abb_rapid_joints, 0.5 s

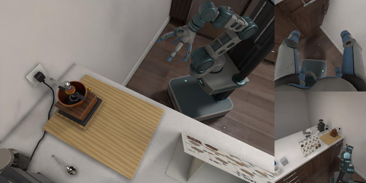R joints -18 16 -50 121 23 81 104, 414 11 954, 47 -5 -88, -53 -81 -24, 160, tips 0 -93 158, 94 0 158, 0 93 158, -94 0 158. Torso joints 351. Base. Camera 790 640 1699, -13 -48 -87, -97 25 1
MoveAbsJ [-17.6,16.0,-50.3,120.7,23.1,81.0,104.0], vmax, fine, tool0;
g_MoveTo 160.4;
Set_thumb [0.0,-93.2,157.6];
Set_index [93.5,0.0,157.6];
Set_middle [0.0,93.4,157.6];
Set_ring [-93.5,0.0,157.6];
Set_torso [350.6];
Set_base [0.0,0.0,0.0];

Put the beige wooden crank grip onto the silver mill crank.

MoveAbsJ [-18.3,16.9,-49.4,119.0,24.2,81.8,102.6], vmax, fine, tool0;
Set_index [93.7,0.0,157.9];
Set_middle [0.0,93.3,157.6];
Set_ring [-93.9,0.0,157.5];
Set_torso [298.9];
